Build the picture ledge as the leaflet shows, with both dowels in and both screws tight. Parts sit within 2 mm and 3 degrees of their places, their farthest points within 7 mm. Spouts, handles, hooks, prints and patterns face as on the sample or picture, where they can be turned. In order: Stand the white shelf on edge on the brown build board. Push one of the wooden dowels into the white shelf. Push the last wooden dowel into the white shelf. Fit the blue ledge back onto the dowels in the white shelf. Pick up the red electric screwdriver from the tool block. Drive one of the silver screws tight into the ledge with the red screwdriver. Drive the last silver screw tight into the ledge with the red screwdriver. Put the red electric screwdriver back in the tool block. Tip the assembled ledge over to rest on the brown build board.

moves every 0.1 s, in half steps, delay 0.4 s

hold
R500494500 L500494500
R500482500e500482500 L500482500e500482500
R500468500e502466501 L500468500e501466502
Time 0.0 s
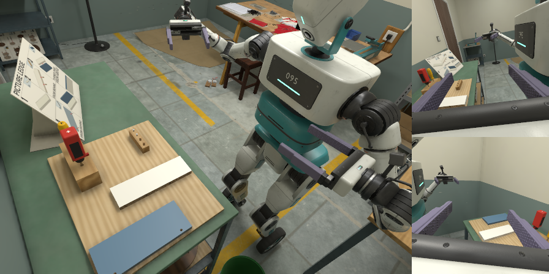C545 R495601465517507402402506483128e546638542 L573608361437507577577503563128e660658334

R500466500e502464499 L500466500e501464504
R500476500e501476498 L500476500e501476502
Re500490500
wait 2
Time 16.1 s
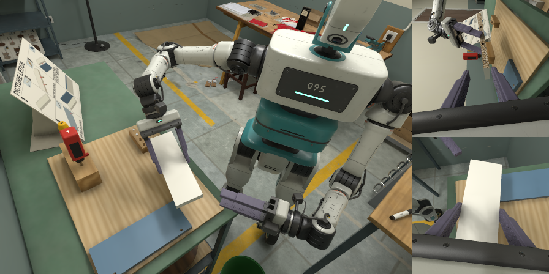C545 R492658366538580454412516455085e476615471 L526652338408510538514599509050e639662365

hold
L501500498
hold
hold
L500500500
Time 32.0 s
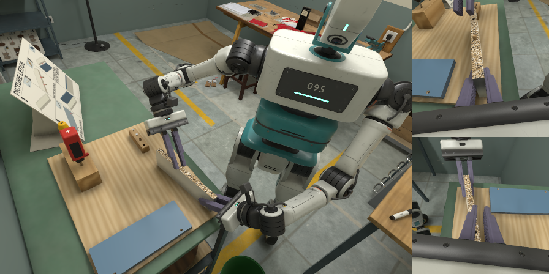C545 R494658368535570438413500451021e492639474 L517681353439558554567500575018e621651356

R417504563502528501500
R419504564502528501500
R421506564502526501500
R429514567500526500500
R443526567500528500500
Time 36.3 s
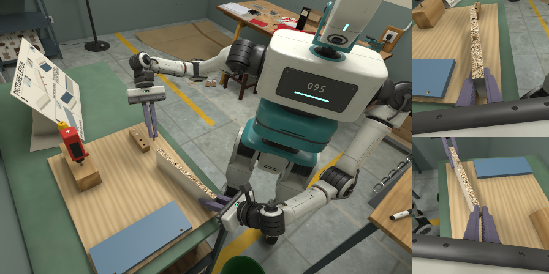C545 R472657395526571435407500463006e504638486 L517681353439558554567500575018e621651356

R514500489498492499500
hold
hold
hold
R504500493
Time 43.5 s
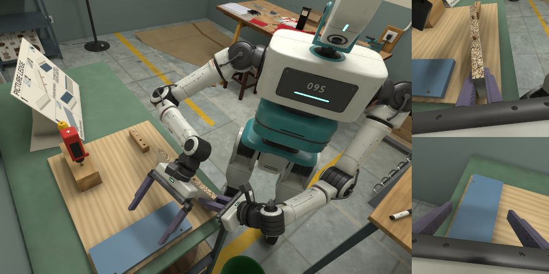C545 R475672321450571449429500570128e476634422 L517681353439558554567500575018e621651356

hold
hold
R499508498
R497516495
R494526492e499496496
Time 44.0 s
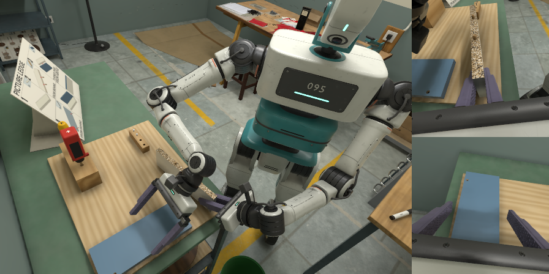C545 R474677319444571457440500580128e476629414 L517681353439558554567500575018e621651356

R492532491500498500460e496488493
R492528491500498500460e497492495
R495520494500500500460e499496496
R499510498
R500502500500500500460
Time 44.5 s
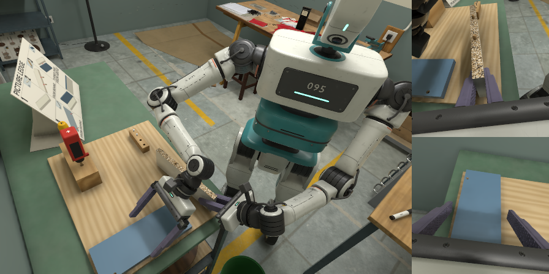C545 R473681318444571457439500580128e476629413 L517681353439558554567500575018e621651356

R502502501500498500490
R500502500500498500490
R500502500500500500490
hold
hold
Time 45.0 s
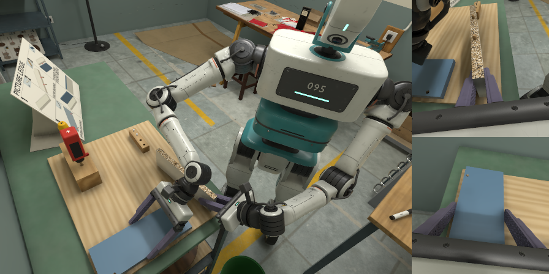C545 R472685317444571457439500579110e476628412 L517681353439558554567500575018e621651356

hold
R500494500
R500482500500498500500
R502464501500492500500
R503452503500486500500
R505452510500478500500
R509458513498470499500
R511464514500466500500
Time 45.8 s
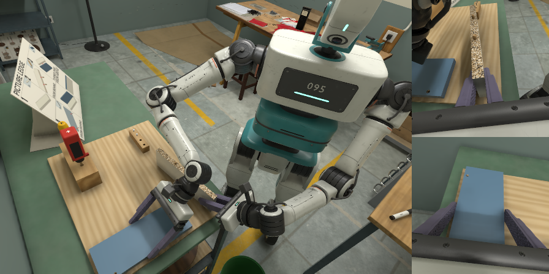C545 R472684317444571457438500579110e475628413 L517681353439558554567500575018e621651356

R513468514500464500500
R513466514500464500500
R511466518500464500500
R512464516499464502500
R514466517500466500500
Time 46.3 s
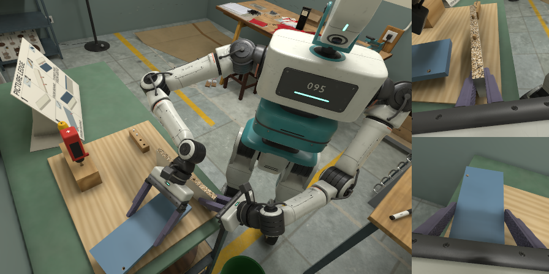C545 R474673320456571445422500562110e469619423 L517681353439558554567500574018e621651356

R513470518500466500500
R514474523500464500500
R515480527500464500500
R516488532500464500500
R519496535500464500500
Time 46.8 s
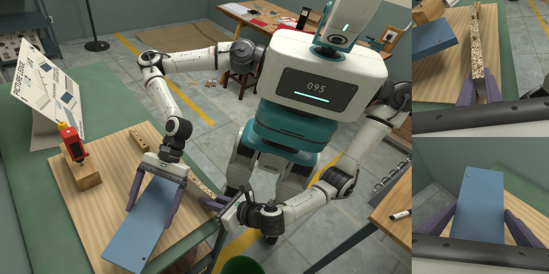C545 R478664324478571433405500532110e464608438 L517681353439558554567500574018e621651356

R518498537500464500500
R518498539500464500500
R518498539500466500500
R518500539499464502500
R520498539499464502500
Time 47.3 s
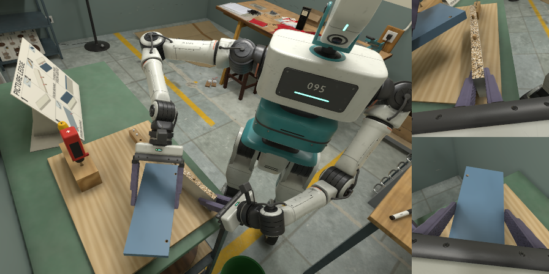C545 R482659332502571430400500498110e465598452 L517681353439558554567500574018e621651356

R519498541500464500500
R519498541500464500500
R519496541498464499500
R519496541498464499500
R517498540500464500500
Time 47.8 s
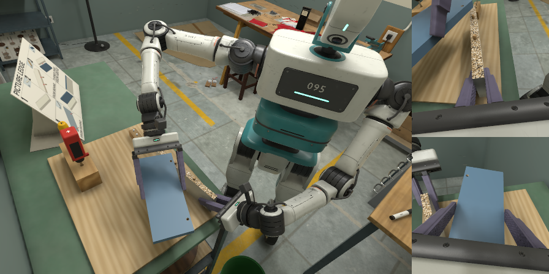C545 R487659342524571434406500465110e467592460 L517681353439558554567500574018e621651356

R516498538500466500500
R512496529500474500500
R507498519500484500500
R504498509500492500500
hold
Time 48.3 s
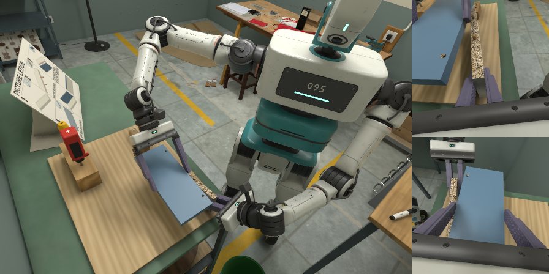C545 R492659354545571446423500436110e467589462 L517681353439558554567500574018e621651356

hold
hold
R500502500498500499500
R500504500
R500508500
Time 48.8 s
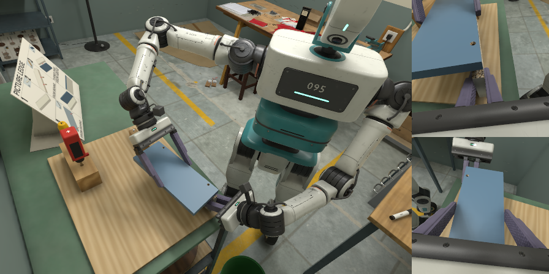C545 R494659358553571453433500426110e467590462 L517681353439558554567500574018e621651356

R500510500
R500510500
R500510500
R500514500
R500516500
R500522500
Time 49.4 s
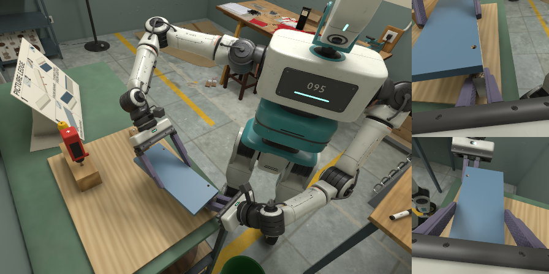C545 R494661358553570452433499426110e467590461 L517681353439558554567500574018e621651356

R500528500
R499530502
R499532502
R499534502499500504500
hold
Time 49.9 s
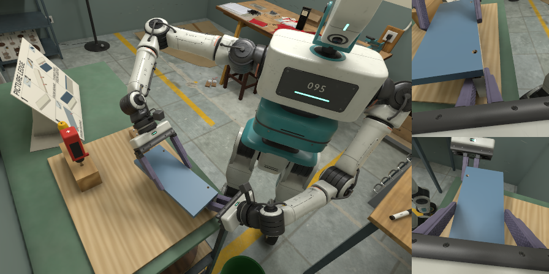C545 R494663358553570452433500426110e467591460 L517681353439558554567500575018e621651356

hold
R501520502500500506510
R501510502500500506509
R501508502
hold
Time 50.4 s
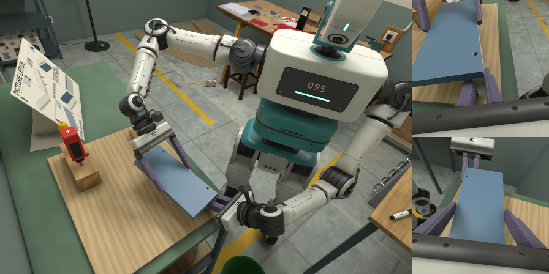C545 R494664358554569452433501426110e467591460 L517681353440558555567499575018e621650356

R500500500
hold
hold
R500498500
R500488500
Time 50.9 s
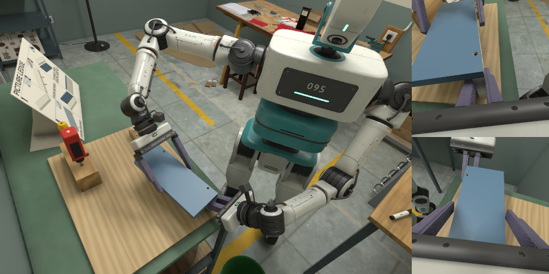C545 R494665358553570452433499426120e467591461 L517681353439558554567500575018e621651356

R496476499502500501509
R481464501505502504500
R460460501508502509500
R429472502516502517500
R403488503523504521460
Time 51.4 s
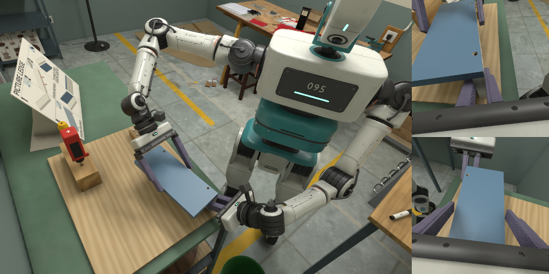C545 R494663358553570452433499426119e467591461 L517681353439558554567500574018e621651356

R389496501526506524460
R384500504526504526460
R382498503528504527500e486524442
R382498503527506529467
R382496503527504529500
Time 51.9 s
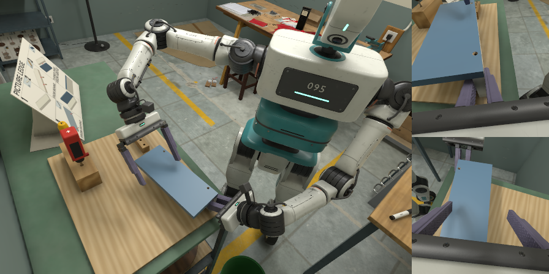C545 R479656359543581459432500427128e466591459 L517681353440558555567500574018e621651356

R382498505527504529500
R384496504527504529500
R393496504526504526500
R418498503519502520500
R447498503513502514500
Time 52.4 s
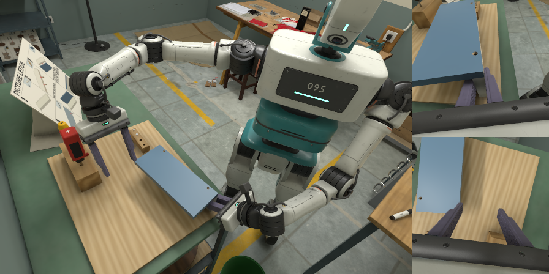C545 R448655360521596480428501430080e463598442 L517681353440558555567500574018e621651356

R473498500
R490500499503500505500
hold
hold
R494502505
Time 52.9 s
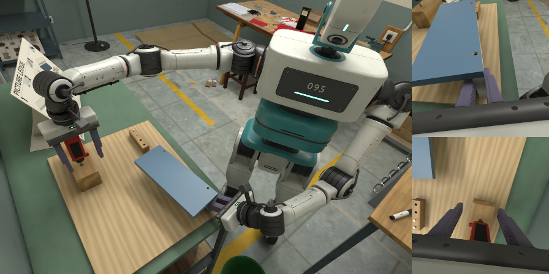C545 R423653361502600499426501433080e464598423 L517681353440558555567500574018e621651356

R488502511
R479502521500504500500
R473500528
R470500531500506500500
R473500530500506500460
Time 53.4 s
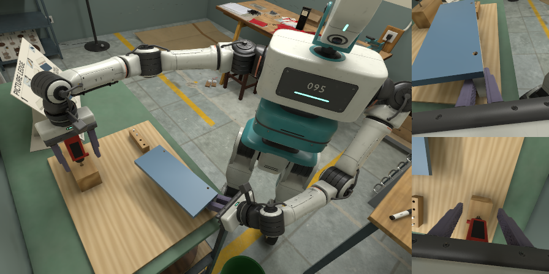C545 R422653361500600500426500433080e464597422 L517681353440558555567500574018e621651356

R479500523500504500460
R485500514500502500460
R492500506
R498500501499500502460
R500500500499500502460
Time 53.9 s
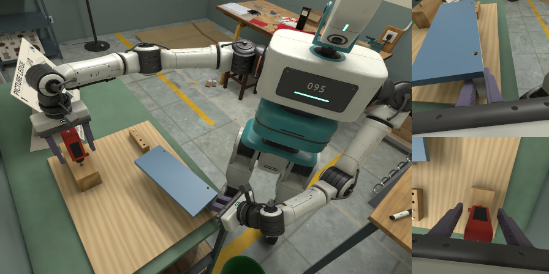C545 R415654368500600500423500436080e464597424 L517681353440558555567500574018e621651356

R500500500500500500490
R500500500500500500490
R500500500500500500490
hold
hold
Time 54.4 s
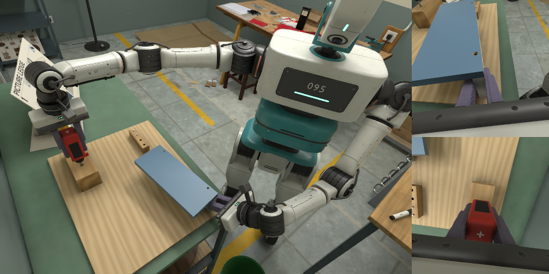C545 R413653370500600500422500437042e464597425 L517681353440558555567500574018e621651356

R500488500
R500472500
R500448500
R500428500
R502420501
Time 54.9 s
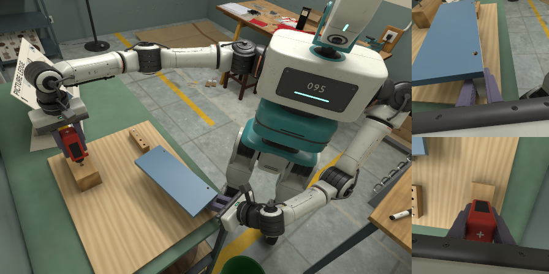C545 R413653370500600500422500437042e464597425 L517681353440558555567500574018e621651356

R507424506
R518442524
R529462544
R542482564
R552494578
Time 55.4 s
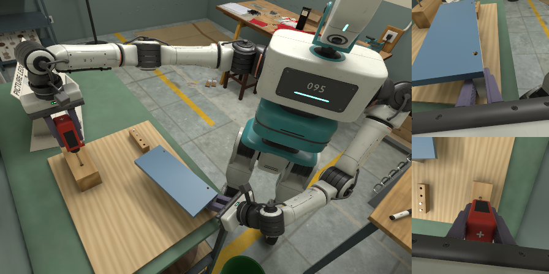C545 R413639371500600500422500437042e464591423 L517681353440558555567500574018e621651356

R557502583
R557508583501502498500
R558512581
R558514581
R558514581
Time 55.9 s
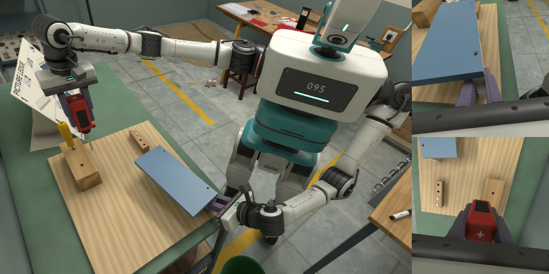C545 R422630384499600500422499437042e463591441 L517681353440558555567500574018e621651356

R558516579501500498500e545490590
R553520574e547496580
R546522563
R531522542
R516520523
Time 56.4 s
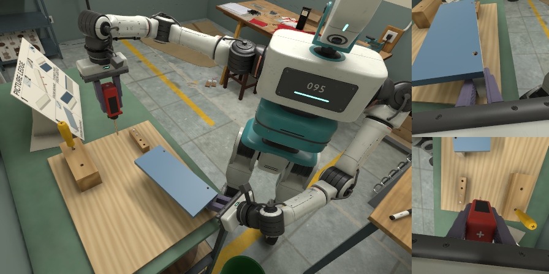C545 R437634406499600500422499438042e471588470 L517681353440558555567500574018e621651356

R506512508
hold
hold
R500498500
hold
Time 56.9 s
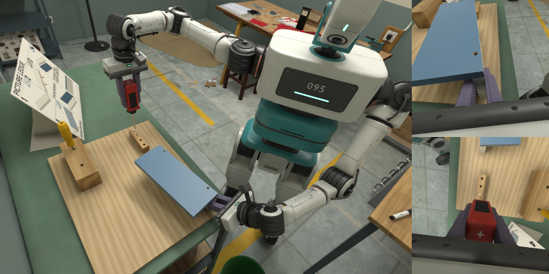C545 R447640420499600500422499438042e481587486 L517681353440558555567500574018e621651356

R500500500
R500502500502502501500
R501504498
R503508497500500500500
R503512497
R503514497
R503514497
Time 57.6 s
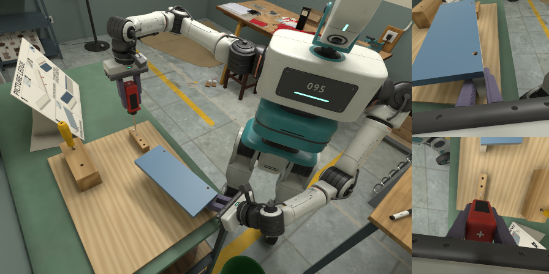C545 R447641420499600501421500438042e481587486 L517681353440558555567500574018e621651356

R501514498
R500512500
R500510500
R500508500
hold
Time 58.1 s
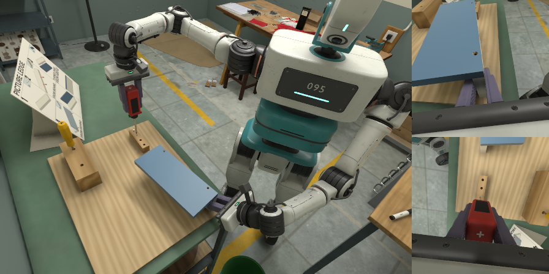C545 R448645419499600501422500438042e481587486 L517681353440558555567500574018e621651356

hold
hold
hold
R499500502
R499486502
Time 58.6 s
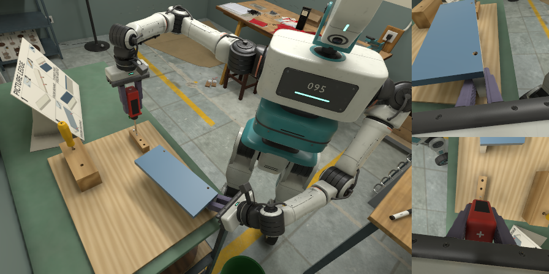C545 R448646419499600500422500438042e481586486 L517681353440558555567500574018e621651356

R501464498
R504444495
R514434487
R526428476e485484479
R538424461e481472472
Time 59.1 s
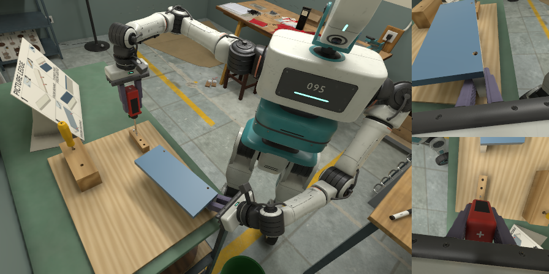C545 R448644419499600501421500438042e481586486 L517681353440558555567500574018e621651356

R549426452e476468460
R558442444e474478455
R563462439e471492450
R552480449e475502457
R538492461e481506465
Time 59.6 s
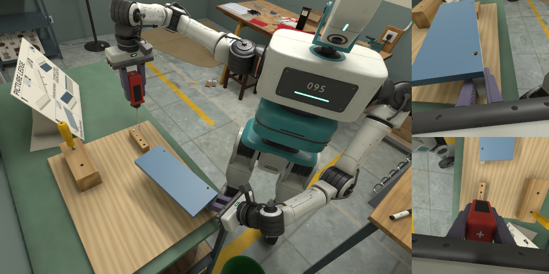C545 R454625413499600501421500438042e478583481 L517681353440558555567500574018e621651356

R533498466e482512463
R533498466e481516459
R530498469e485510464
R526498474e492494477
R523498478e502466492
